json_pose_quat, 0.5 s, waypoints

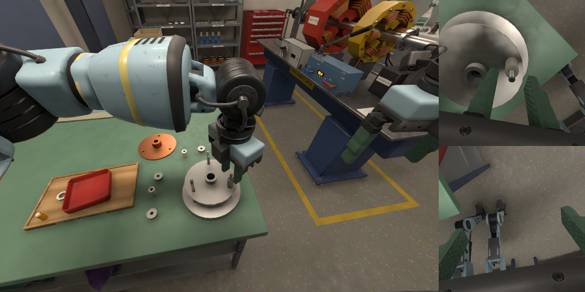R 376 -300 231, -1 0 -100, 0 -100 0, 110. L 421 -39 130, 0 0 -100, -80 -60 1, 32. Base. Camera 189 -3 450, 71 -2 -70, -3 -100 0
{"right": {"position": [0.376, -0.300, 0.231], "rotation": [0.000, -1.000, 0.000, 0.003], "gripper": 0.110}, "left": {"position": [0.421, -0.039, 0.130], "rotation": [0.002, 0.894, -0.449, -0.001], "gripper": 0.032}, "base": [0.000, 0.000, 0.000]}

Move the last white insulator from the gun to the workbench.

{"left": {"position": [0.422, -0.039, 0.096]}}
